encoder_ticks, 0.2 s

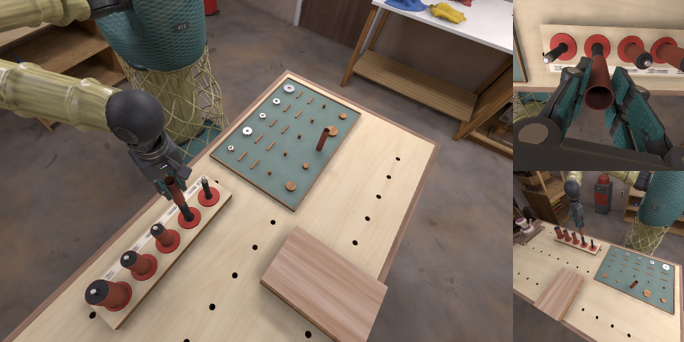R joints 121 55 60 101 -75 -84 -140, 741 -349 1158, 0 -1 -100, 1 -100 1, 26. Torso joints 740. Base. Camera 1072 -382 1697, -37 35 -86, 63 78 4
3423,2676,2731,3203,1200,1097,459,26,740,0,0,2048

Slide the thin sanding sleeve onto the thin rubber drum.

3408,2682,2735,3209,1188,1110,462,24,740,0,0,2048
